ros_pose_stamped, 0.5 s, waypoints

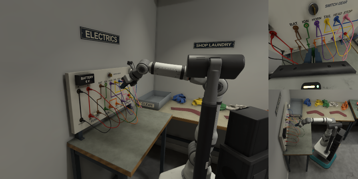R 438 329 302, 70 35 -63, 45 -89 0, 10. Base. Camera -420 597 492, 90 -37 -23, -38 -93 0
pose: {position: {x: 0.4383, y: 0.3287, z: 0.3020}, orientation: {x: -0.878, y: -0.208, z: -0.419, w: 0.099}}
gripper: {position: 0.0102}
base: {forward: 0.0000, left: 0.0000, turn_left: 0.000}

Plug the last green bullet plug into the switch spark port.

pose: {position: {x: 0.5040, y: 0.3776, z: 0.2972}, orientation: {x: -0.853, y: -0.293, z: -0.409, w: 0.139}}
gripper: {position: 0.0005}
base: {forward: -0.0001, left: 0.0000, turn_left: 0.000}
